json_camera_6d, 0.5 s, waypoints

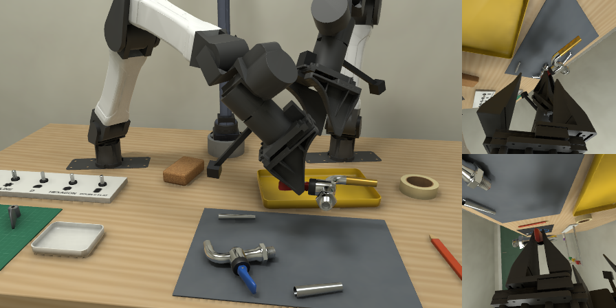R 110 55 667, 71 67 20, 8 -36 93, 13. L 177 -45 721, -30 95 -4, 31 6 -95, 63. Camera 404, 0 -93 -38
{"right": {"position": [0.110, 0.055, 0.667], "rotation": [-0.696, 0.645, 0.315, 0.083, -0.363, 0.928], "gripper": 0.013}, "left": {"position": [0.177, -0.045, 0.721], "rotation": [0.903, 0.293, 0.314, 0.311, 0.057, -0.949], "gripper": 0.063}}

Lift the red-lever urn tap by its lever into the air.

{"right": {"position": [0.058, 0.018, 0.671], "rotation": [-0.697, 0.702, 0.148, -0.180, -0.371, 0.911], "gripper": 0.003}, "left": {"position": [0.167, -0.046, 0.715], "rotation": [0.960, 0.273, 0.057, 0.066, -0.023, -0.998], "gripper": 0.060}}
